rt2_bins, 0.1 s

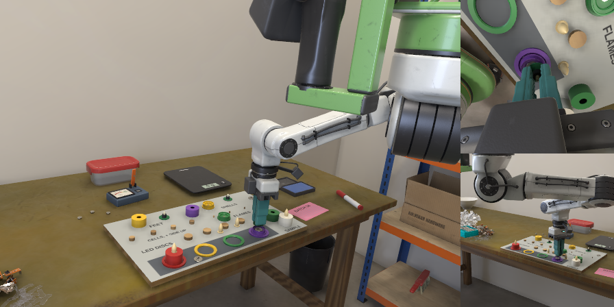R 691 -138 795, 0 0 -100, 82 -57 0, 11. Camera 247 626 1234, 56 -77 -29, -79 -60 7

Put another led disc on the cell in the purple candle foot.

0 127 128 127 128 128 128 231
